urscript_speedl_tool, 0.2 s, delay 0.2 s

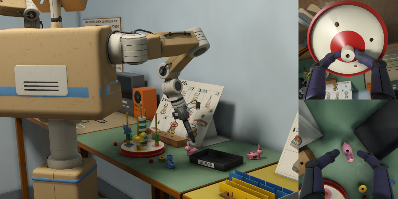R 165 499 1740, 34 94 2, 6 0 -100, 39, tips 0 -28 146, 0 27 146. L -529 229 1937, 0 100 0, -42 0 91, 22, tips 0 18 146, 0 -20 146. Base. Camera 1356, -1 18 98, 100 3 0

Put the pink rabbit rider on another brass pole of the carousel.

speedl(in_tool([-0.032, 0.000, 0.095, 0.02, 0.01, -0.03]), a=5) # right
rq_move(171) # right
set_thumb([0.000, 0.000, 0.000]) # right
set_index([0.000, 0.000, 0.000]) # right
speedl(in_tool([-0.001, -0.001, -0.001, 0.00, 0.00, 0.00]), a=5) # left
rq_move(241) # left
set_thumb([0.000, 0.000, 0.000]) # left
set_index([0.000, 0.000, 0.000]) # left
set_base([0.000, 0.000, 0.00])
